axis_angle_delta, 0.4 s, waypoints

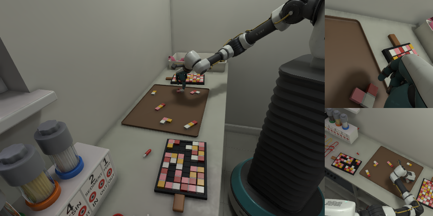R 313 -611 50, -1 -2 -100, -20 -98 2, 38, tips 15 10 124, 15 84 125, 6 43 74, -10 40 66, -21 39 60. Base. Camera 959 180 526, -45 -72 -53, -82 56 -7

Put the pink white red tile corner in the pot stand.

position: 0.0 0.1 0.0; rotation: -0.51 0.54 0.67 0.2; gripper: 3.8; thumb: 0.0 0.0 0.0; index: 0.0 0.0 0.0; middle: 0.0 0.0 -0.1; ring: 0.0 0.0 0.0; little: 0.0 0.0 -0.1
base: -1.3 -1.7 1.0
